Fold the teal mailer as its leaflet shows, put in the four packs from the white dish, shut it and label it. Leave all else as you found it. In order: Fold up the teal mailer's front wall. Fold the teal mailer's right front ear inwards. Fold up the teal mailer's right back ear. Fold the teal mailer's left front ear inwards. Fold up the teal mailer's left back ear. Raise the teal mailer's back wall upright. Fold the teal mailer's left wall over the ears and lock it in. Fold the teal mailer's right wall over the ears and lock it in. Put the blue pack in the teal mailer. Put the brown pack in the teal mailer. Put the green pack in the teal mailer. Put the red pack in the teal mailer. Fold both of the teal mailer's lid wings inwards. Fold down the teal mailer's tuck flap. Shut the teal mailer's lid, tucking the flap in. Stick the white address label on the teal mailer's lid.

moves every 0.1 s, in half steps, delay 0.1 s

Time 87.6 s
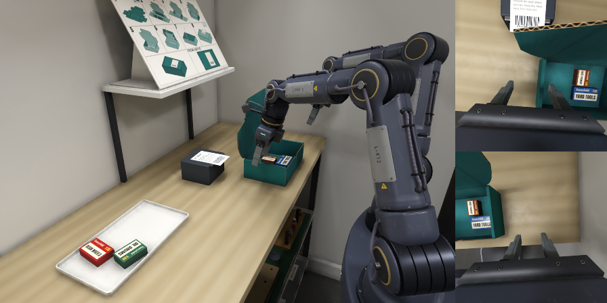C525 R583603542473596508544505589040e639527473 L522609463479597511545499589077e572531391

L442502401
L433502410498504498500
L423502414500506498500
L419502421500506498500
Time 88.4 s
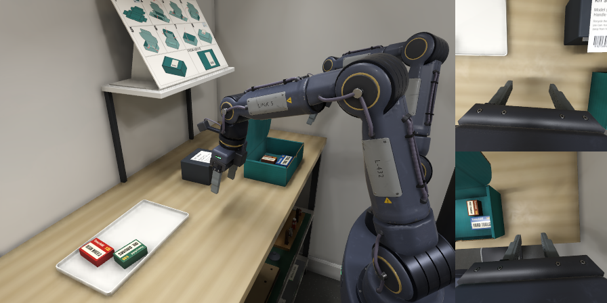C525 R583604542473596508544505589040e639527473 L490611429482598511552500585077e557529374

L413504423498506500500
L413502423500506500500
L415504423500508500500
L418502425500508502500
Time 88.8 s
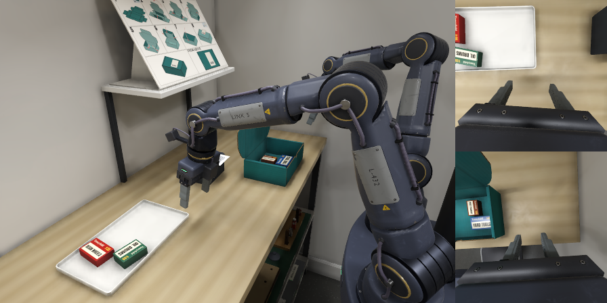C525 R583603542473596508544505589040e639528473 L472612413484598512557499582077e548532370

L416502427500506502500
L416502425500506500500
L416504425500506500500
L415504423500508502500
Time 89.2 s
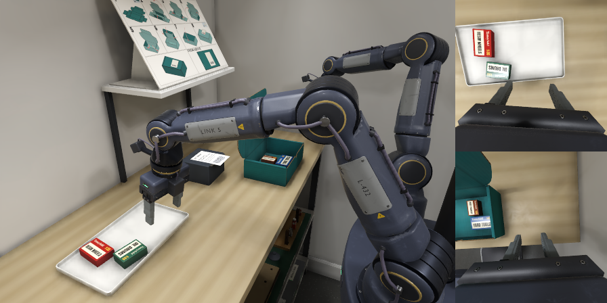C525 R583603542473596508544505589040e639528473 L454612398484598513561500579077e537539367

L424502432500506502500
L439502443500504500500
L458500460500504500500
L483500481
